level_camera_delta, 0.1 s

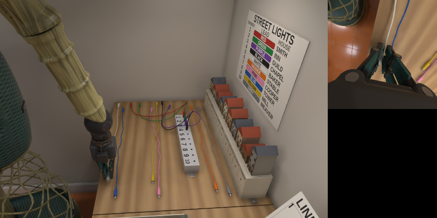R -196 670 592, 1 100 2, 100 -1 9, 9. Base. Camera 718, 1 55 83, 100 -1 0

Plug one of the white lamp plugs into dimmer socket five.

R511452511511508494491 B500500500
